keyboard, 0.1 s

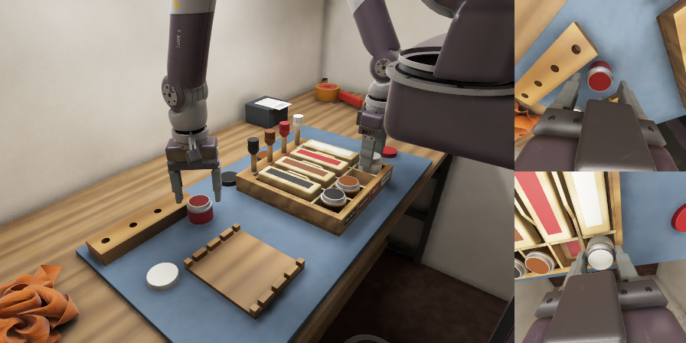R 274 392 738, -1 100 0, 64 0 77, 53. L -131 396 591, 0 100 0, 100 0 5, 70. Base. Camera 1276, -1 50 87, 100 2 0

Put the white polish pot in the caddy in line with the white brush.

R> f5 w1 x10 L> f6 s1
